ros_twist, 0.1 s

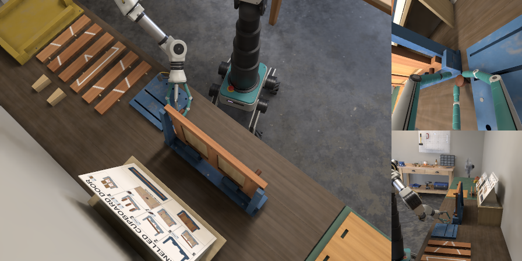R 527 -156 853, 77 28 -57, -54 -20 -82, 31, tips 0 -21 199, 19 11 200, -20 11 200. Base. Camera 1041 252 2255, -31 -20 -93, -37 93 -8

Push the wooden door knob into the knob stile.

twist: {linear: {x: 0.010, y: -0.005, z: 0.106}, angular: {x: 0.00, y: 0.00, z: 0.00}}
gripper: {position: 0.016}
thumb: {thumb_x: 0.000, thumb_y: 0.000, thumb_z: 0.000}
index: {index_x: 0.000, index_y: 0.000, index_z: 0.000}
middle: {middle_x: 0.019, middle_y: -0.006, middle_z: -0.010}
cmd_vel: {linear: {x: 0.000, y: 0.000}, angular: {z: 0.00}}
